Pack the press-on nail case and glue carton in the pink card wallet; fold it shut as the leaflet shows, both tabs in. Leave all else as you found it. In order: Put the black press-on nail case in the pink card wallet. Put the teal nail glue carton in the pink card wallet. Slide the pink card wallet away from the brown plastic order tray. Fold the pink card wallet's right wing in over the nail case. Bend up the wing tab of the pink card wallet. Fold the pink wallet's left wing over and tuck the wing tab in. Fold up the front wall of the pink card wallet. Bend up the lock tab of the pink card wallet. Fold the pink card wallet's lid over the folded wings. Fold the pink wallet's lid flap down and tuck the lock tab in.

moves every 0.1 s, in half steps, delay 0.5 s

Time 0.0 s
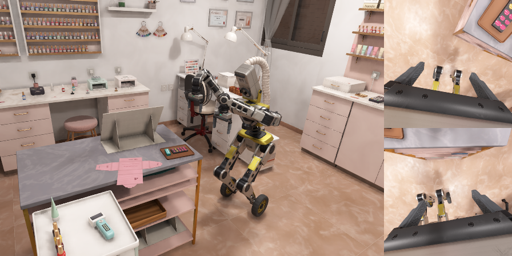C524 R516680735500600500430500572110e533627805 L559684653500600500430500572110e626654642

hold
R500496500 L500496500
R500484500e500484500 L500484500e500484500
R500470500e500468500 L500470500e500468500
R500458500e500458500 L500458500e500458500
R500450500e502456499 L500450500e500454502
R500448500e502456499 L500448500e500454502
R500456500e500458500 L500456500e500458500
R500458500e500458500 L500458500e500458500
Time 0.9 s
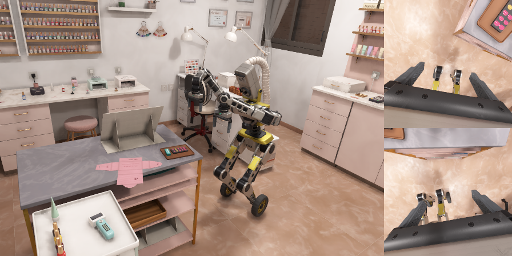C524 R515678735500600500430500572110e533626805 L559681653500600500430500572110e626653642

R500460500e500460500 L500460500e500460500
R500462500e500460500 L500462500e500462500
R500462500e500460500 L500462500e500462500
R500462500e500460500 L500460500e500460500
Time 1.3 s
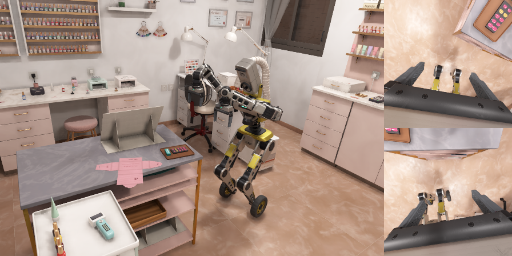C524 R516667735500600500430500572110e534616805 L559671653500600500430500572110e625643642

R500460500e500460500 L500460500e500460500
R500466500e498462501 L500466500e500462498
R500480500e496470501 L500480500e503472497
hold
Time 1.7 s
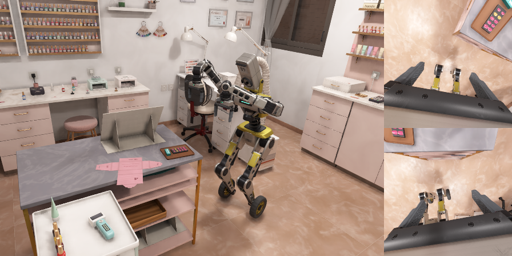C524 R516658735500600500430500572110e534607805 L559662653500600500430500572110e625634642

hold
hold
hold
hold
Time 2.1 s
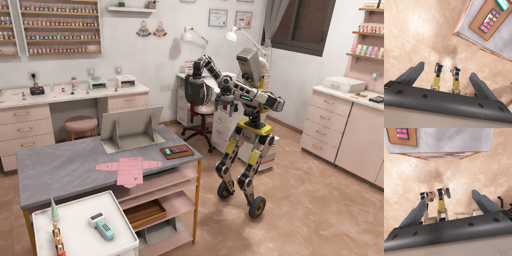C524 R516651735500600500430500572110e533599805 L559654653500600500430500572110e625625642

B501500501
B503500506
B506500515
B510500524
L500500498 B515500532
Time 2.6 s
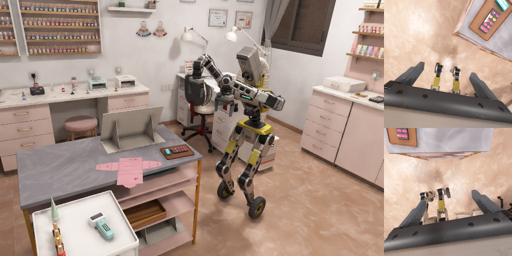C524 R516651735500600500430500572110e533597805 L559654653500600500430500572110e626624642

L500500498 B518501540
R499500498 B521501548
L502500499 B524501555
R500500498 B527501561
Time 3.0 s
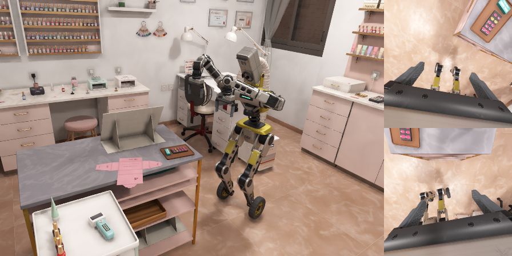C524 R515650730500600500428500570110e531597802 L561654650500600500428500570110e627624641

R500500498 B530502566
L500500498 B532502571
B533503575
R500500498 B535503578
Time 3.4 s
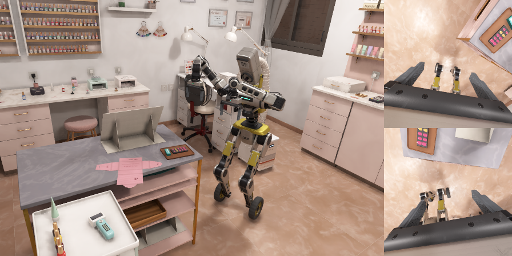C524 R513650709500600500420500560110e521597784 L569654636500600500420500560110e635624636

L502500500 B536503580
B536502581
B536502582
B536503581
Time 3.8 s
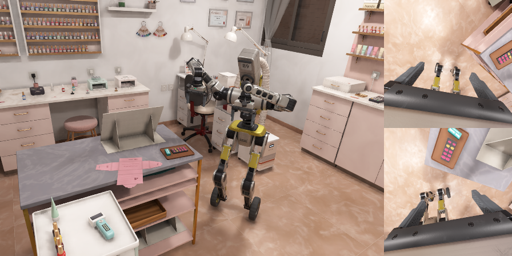C524 R516650675500600500409500542110e508597752 L586654615500600500409500542110e650624629

B535503579
B534503577
B532502573
B530502569
